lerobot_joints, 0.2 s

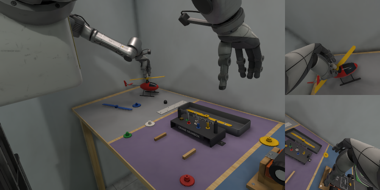R joints 57 72 -54 135 -129 82 -104, 483 -214 273, 0 0 -100, 100 0 0, 104, tips 9 -10 133, 25 112 135, 7 113 135, -11 113 131. L joints 55 73 -85 94 38 -54 98, 681 502 138, 0 0 -100, -80 -60 0, 28, tips 15 -28 134, 26 -73 135, 6 -73 135, -11 -44 68. Torso joints 812. Base. Camera 37 -474 424, 49 80 -34, 83 -55 -12
{"right_j1.pos": 57.3, "right_j2.pos": 72.0, "right_j3.pos": -54.2, "right_j4.pos": 135.3, "right_j5.pos": -128.6, "right_j6.pos": 82.1, "right_j7.pos": -103.7, "right_grip.pos": 100, "right_thumb_x.pos": 8.8, "right_thumb_y.pos": -10.0, "right_thumb_z.pos": 133.1, "right_index_x.pos": 24.9, "right_index_y.pos": 112.2, "right_index_z.pos": 134.9, "right_middle_x.pos": 6.5, "right_middle_y.pos": 112.7, "right_middle_z.pos": 135.3, "right_ring_x.pos": -11.4, "right_ring_y.pos": 113.1, "right_ring_z.pos": 131.3, "left_j1.pos": 55.4, "left_j2.pos": 72.5, "left_j3.pos": -85.1, "left_j4.pos": 94.0, "left_j5.pos": 37.9, "left_j6.pos": -53.6, "left_j7.pos": 98.2, "left_grip.pos": 27, "left_thumb_x.pos": 14.8, "left_thumb_y.pos": -28.1, "left_thumb_z.pos": 134.4, "left_index_x.pos": 25.8, "left_index_y.pos": -72.7, "left_index_z.pos": 135.4, "left_middle_x.pos": 6.3, "left_middle_y.pos": -72.8, "left_middle_z.pos": 135.3, "left_ring_x.pos": -10.8, "left_ring_y.pos": -44.3, "left_ring_z.pos": 67.6, "t1.pos": 812.1, "forward.pos": 0.0, "left.pos": 0.0, "turn_left.pos": 0.0}

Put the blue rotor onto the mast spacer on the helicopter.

{"right_j1.pos": 57.2, "right_j2.pos": 72.0, "right_j3.pos": -54.3, "right_j4.pos": 135.4, "right_j5.pos": -128.6, "right_j6.pos": 82.1, "right_j7.pos": -103.7, "right_grip.pos": 100, "right_thumb_x.pos": 8.8, "right_thumb_y.pos": -9.9, "right_thumb_z.pos": 133.1, "right_index_x.pos": 24.9, "right_index_y.pos": 112.2, "right_index_z.pos": 134.9, "right_middle_x.pos": 6.5, "right_middle_y.pos": 112.7, "right_middle_z.pos": 135.4, "right_ring_x.pos": -11.4, "right_ring_y.pos": 113.1, "right_ring_z.pos": 131.4, "left_j1.pos": 55.8, "left_j2.pos": 72.9, "left_j3.pos": -84.9, "left_j4.pos": 94.5, "left_j5.pos": 38.3, "left_j6.pos": -54.1, "left_j7.pos": 98.0, "left_grip.pos": 27, "left_thumb_x.pos": 15.0, "left_thumb_y.pos": -28.4, "left_thumb_z.pos": 134.4, "left_index_x.pos": 25.8, "left_index_y.pos": -73.3, "left_index_z.pos": 135.4, "left_middle_x.pos": 6.3, "left_middle_y.pos": -73.3, "left_middle_z.pos": 135.3, "left_ring_x.pos": -10.9, "left_ring_y.pos": -43.7, "left_ring_z.pos": 70.6, "t1.pos": 812.2, "forward.pos": 0.0, "left.pos": 0.2, "turn_left.pos": 0.0}
